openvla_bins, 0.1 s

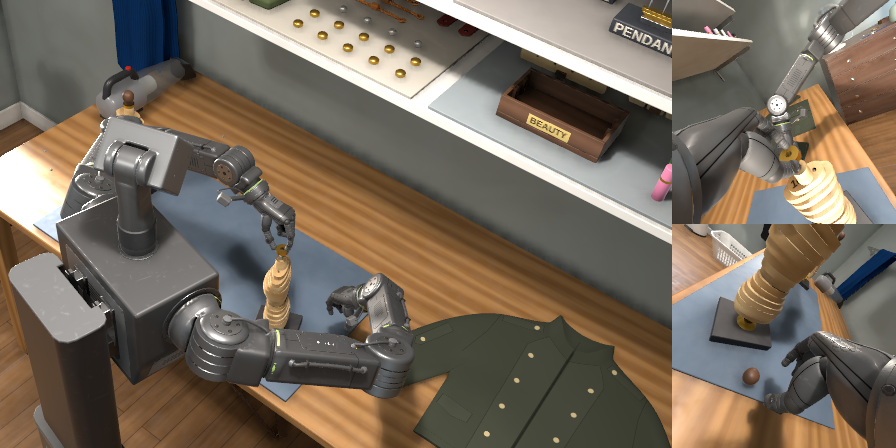R 7 224 1900, -12 71 69, -66 -58 48, 28, tips 13 11 104, 12 67 105, 5 36 63, -8 34 56, -18 33 50. L -121 48 1760, 6 90 43, -94 -10 32, 10, tips 13 -24 104, 13 -55 105, 6 -37 57, -8 -35 51, -18 -34 46. Base. Camera 1596, 11 -71 -70

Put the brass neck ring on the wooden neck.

128 128 128 128 128 128 89 128 128 128 128 128 128 128 128 128 128 128 128 128 128 128 128 128 128 128 128 128 0 128 128 128 128 128 128 128 128 128 128 128 128 128 128 128 128 128 128
